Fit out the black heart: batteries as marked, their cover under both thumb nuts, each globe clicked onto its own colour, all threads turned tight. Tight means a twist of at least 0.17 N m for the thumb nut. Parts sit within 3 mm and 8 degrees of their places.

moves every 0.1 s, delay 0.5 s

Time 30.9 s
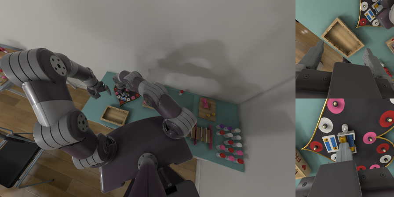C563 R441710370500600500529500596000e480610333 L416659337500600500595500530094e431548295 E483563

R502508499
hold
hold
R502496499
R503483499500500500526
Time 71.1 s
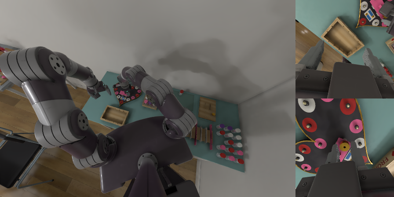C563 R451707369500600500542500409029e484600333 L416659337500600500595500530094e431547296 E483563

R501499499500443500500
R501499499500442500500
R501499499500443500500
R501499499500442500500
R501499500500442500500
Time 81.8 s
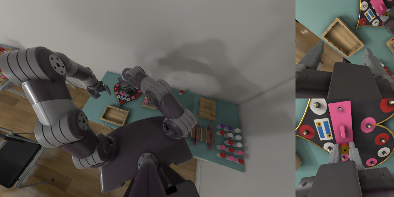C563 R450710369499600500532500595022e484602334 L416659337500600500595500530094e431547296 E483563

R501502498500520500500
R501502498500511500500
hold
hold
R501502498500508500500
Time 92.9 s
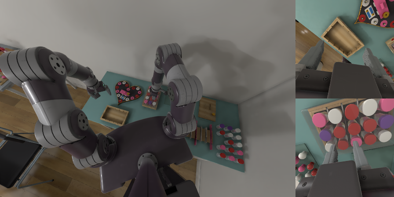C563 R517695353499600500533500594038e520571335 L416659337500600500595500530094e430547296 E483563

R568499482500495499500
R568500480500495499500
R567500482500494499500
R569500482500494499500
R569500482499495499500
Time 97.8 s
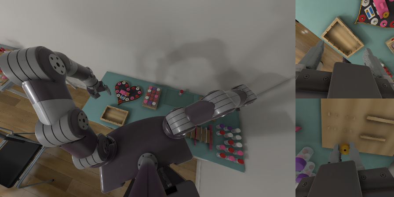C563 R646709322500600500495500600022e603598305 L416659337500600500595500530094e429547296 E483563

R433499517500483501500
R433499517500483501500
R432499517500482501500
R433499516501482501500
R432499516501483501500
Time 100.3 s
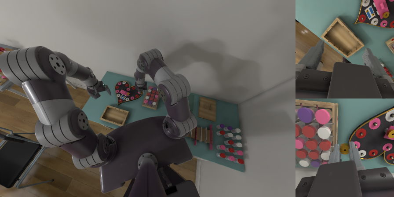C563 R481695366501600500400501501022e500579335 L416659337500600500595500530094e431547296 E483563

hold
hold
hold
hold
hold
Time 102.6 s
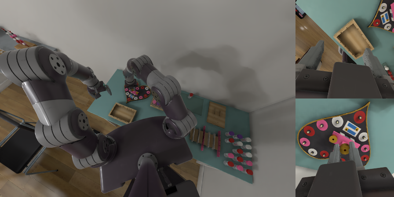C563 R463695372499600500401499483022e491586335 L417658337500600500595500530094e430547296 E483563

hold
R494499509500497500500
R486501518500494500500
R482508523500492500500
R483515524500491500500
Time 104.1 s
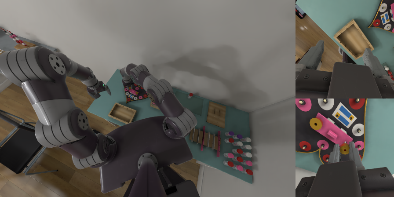C563 R454705382500600500406500467022e488604339 L416659336500600500595500530094e431547295 E483563

R501503499
R501503499500504500500
R501502499500524500500
R501500499500546499500
R501499499500557500500
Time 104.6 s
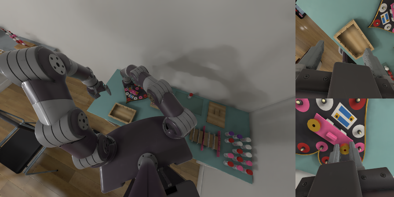C563 R454708382500600500405500467022e488607339 L416659336500600500595500530094e431547295 E483563

R501499499500559500500
R501499499500559499500
R501499499500558499500
R501499499500558499500
R501500499500558499500
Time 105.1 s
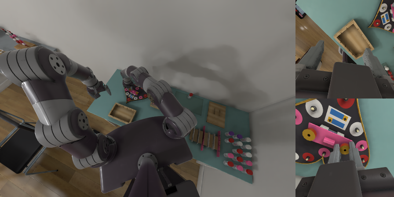C563 R454709382500600500400500502022e488609339 L416659336500600500595500530094e431547295 E483563

R501500499500559499500
R501500498500559499500
R501500498500560500500
R501500498500559500500
R501500498500559500500
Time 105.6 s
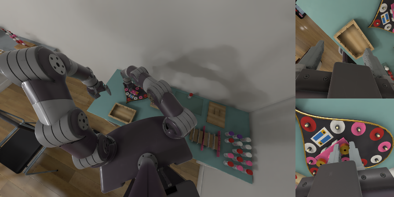C563 R454709382500600500455500589022e488608339 L416659336500600500595500530094e431547295 E483563

R501500498500559500500
R501500499500558499500
R500500499500559499500
R500500499501559500500
R500500499501559500500
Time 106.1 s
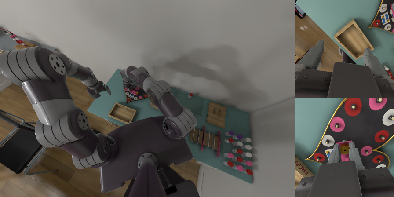C563 R454709382500600500559500581022e488608339 L416659336500600500595500530094e431547295 E483563

R500500499500559500500
R500500499500559499500
R500500499500559499500
R500500499501559500500
R500500499501559500500
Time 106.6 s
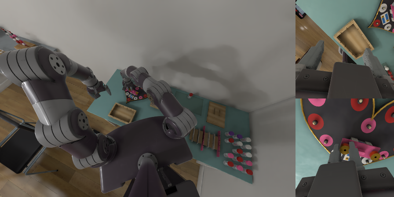C563 R454709382500600500599500484022e488609339 L416659337500600500595500530094e430547296 E483563

R500500500500558499500
R500500500500559499500
R500500500501555500500
R500500500501534500500
R500500500501513500500
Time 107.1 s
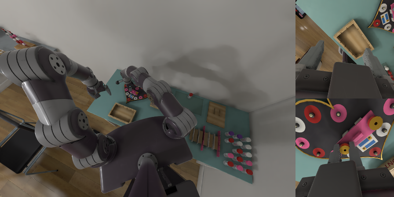C563 R454709382500600500531500405022e488609340 L416659337500600500595500530094e430547296 E483563

hold
hold
R501499499500500500500
hold
hold
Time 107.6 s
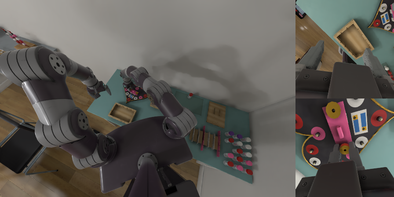C563 R454710382500600499441500419022e488609340 L416659337500600500595500530094e430547296 E483563

hold
R501499499500500500510
R501499499500500500507
R500498500500498500500
R500494500501481501500
R500488500501460501500
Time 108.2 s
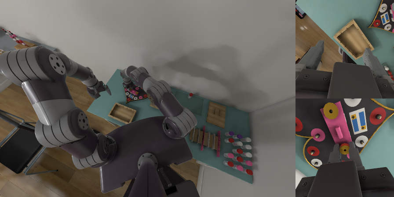C563 R454710382500600499439500421022e488609339 L416659336500600500595500530094e431547295 E483563

R501489499501448501500
R501494499500445501500
R501499499500445500500
R500499500500445500500
R500499500500445500500
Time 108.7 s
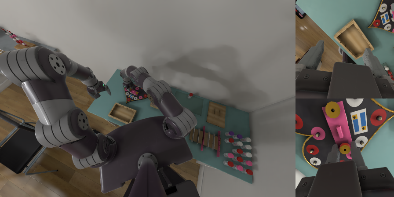C563 R454709382500600500448500415029e488608339 L416659336500600500595500530094e431547295 E483563

R501499499499445501500
R502499499499445501500
R502499499500445500500
R501499499500444500500
R500499499500445500500
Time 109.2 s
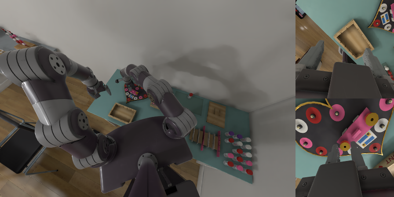C563 R454706382500600500544500410029e488605339 L416659337500600500595500530094e431547295 E483563

R501499499500445500500
R501500499500444500500
R501499499500444501500
R501499499500445501500
R501499499500445500500
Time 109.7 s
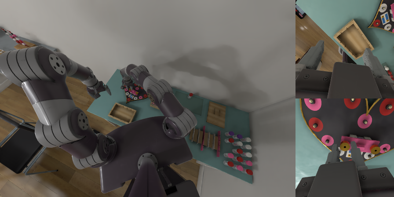C563 R454706382500600499600500491029e488606339 L416659336500600500595500530094e431547295 E483563

R501499499500445500500
R501499499500445500500
R501499499500445500500
R501499499500446500500
R501499500500445500500
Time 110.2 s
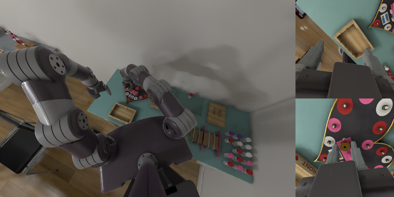C563 R454706382500600499558500581029e488606339 L416659336500600500595500530094e431547295 E483563

R501499500500445501500
R501499499500445501500
R501499499500445500500
R501499499500444500500
R500499499500444500500
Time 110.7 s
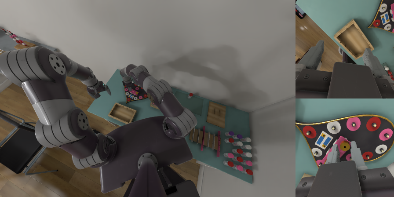C563 R454706382501600500461500592029e488606339 L416659336500600500595500530094e431547295 E483563

R501499499500447501500
R501503499500463501500
R501508500
R500507500
R501503499500500500471
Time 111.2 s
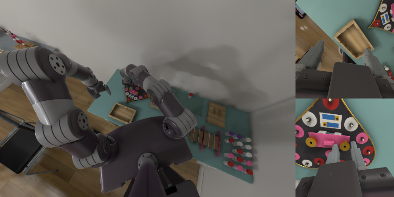C563 R454706382501600500401501513029e488605339 L416659336500600500595500530094e431547295 E483563

hold
hold
hold
R501499499500502500500
R501500499500519500500
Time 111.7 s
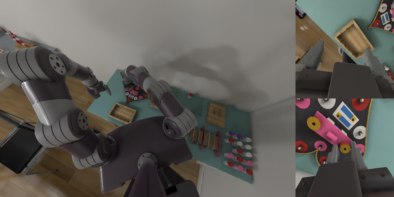C563 R454709382500600500408500461029e488608339 L416659336500600500595500530094e431547295 E483563

R501501499500540500500
R501501499500552500500
R501501499500555499500
R501501499500556499500
R500501499500555500500
R500501499500556500500
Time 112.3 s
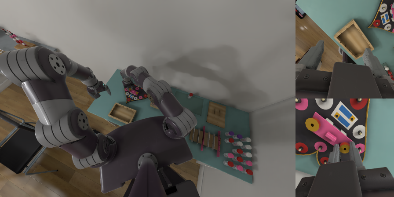C563 R454709382500600500404500472024e488608339 L416659336500600500595500530094e431547295 E483563

R500501499500556499500
R500501499500556499500
R500501499500556500500
R500501499500555500500
R500501499500555500500
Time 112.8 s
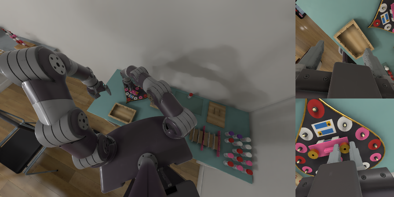C563 R454709382500600500424500565024e488608340 L416659337500600500595500530094e430547296 E483563

R499501500501556500500
R499501500501556500500
R500501500500556500500
R500501500500556500500
R500501500500556500500
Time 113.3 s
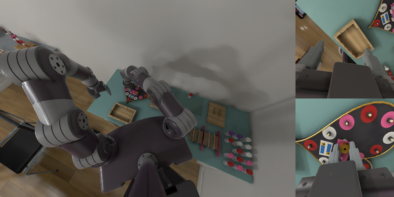C563 R454709382501600499516501599024e488609340 L416659337500600500595500530094e430547296 E483563

R500501500501555500500
R500501500501556500500
R501501500501556500500
R501501500501555500500
R501501500500556500500
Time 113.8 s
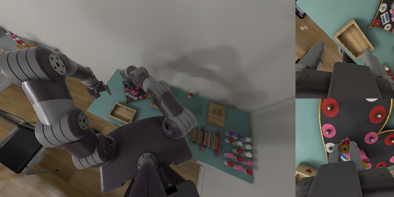C563 R454709382501600499593500536023e488609340 L416659337500600500595500530094e431547296 E483563

R501501500500556500500
R501501500500556500500
R501502500501555499500
R501502500501555499500
R501502500500556500500
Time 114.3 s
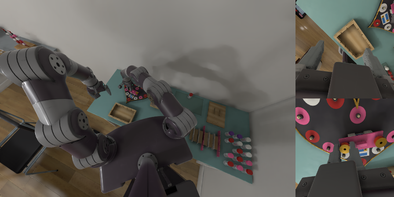C563 R454709382500600500580500440023e488608340 L416659337500600500595500530094e431547296 E483563

R501501500500554500500
R501501499500537500500
R501501499501516500500
hold
R501501499500500500500
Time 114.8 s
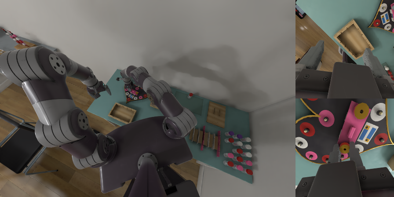C563 R454709382500600500489500401023e488608340 L416659337500600500595500530094e431547296 E483563

hold
R501499499500500500500
hold
hold
hold
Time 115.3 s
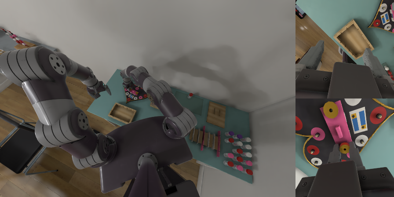C563 R454709382500600501439500421023e488608340 L416659337500600500595500530094e431547296 E483563

R501499499500500500510
R501499499500500500506
hold
R501496499500485500500
R501491499499463500500
R502490498499449500500
R502494499500445500500
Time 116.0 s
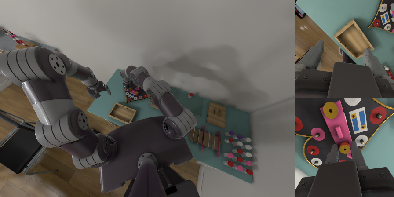C563 R454709382500600501439500421033e488608339 L416659336500600500595500530094e431547295 E483563

R501498499500444500500
R500500499500445500500
R501499499500445500500
R501499499500445500500
R501499499499445500500
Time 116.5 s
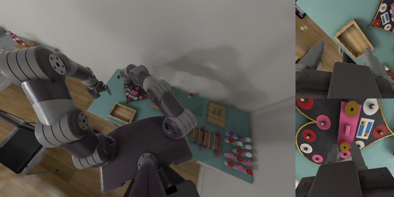C563 R454707382500600500491500400029e488606339 L416659336500600500595500530094e431547295 E483563

R501499499499445500500
R501499500500445501500
R501499500500445501500
R501499499500444500500
R501499499500444500500
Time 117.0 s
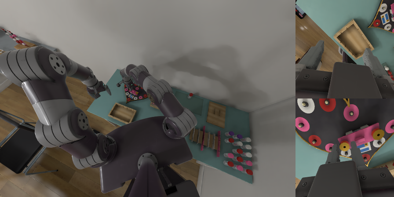C563 R454707382500600500580500441029e488605339 L416659336500600500595500530094e431547295 E483563

R501499499500445500500
R501499499500446500500
R500499499500445500500
R500499499500444500500
R501499499500444501500
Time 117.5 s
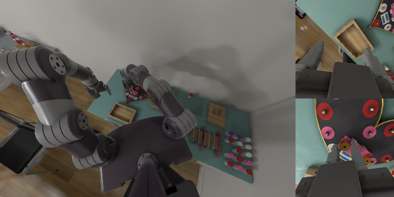C563 R454707382500600500592500539029e488605339 L416659336500600500595500530094e431547295 E483563

R501499499500444501500
R501499499500445500500
R501499499500445500500
R501499499500445500500
R501499499500445500500
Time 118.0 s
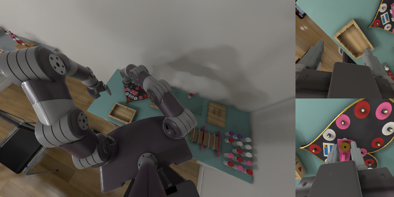C563 R454707382500600500514500599029e488605339 L416659336500600500595500530094e431547295 E483563

R501499499500445501500
R501499500500445501500
R501499500500445500500
R501499499500445500500
R500502499500459501500
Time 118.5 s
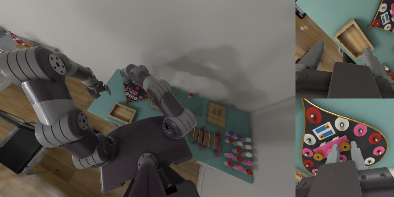C563 R454707382500600500423500563029e488605339 L416659336500600500595500530094e431547295 E483563

R500507499500481501500
R501508499500495500500
R501504499500500500471
hold
hold
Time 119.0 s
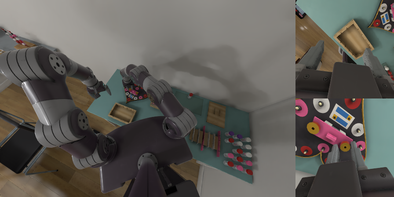C563 R454707382500600500405500469029e488606339 L416659336500600500595500530094e431547295 E483563

hold
hold
R501499500501514500500
R501500500501536500500
R501500500500551500500
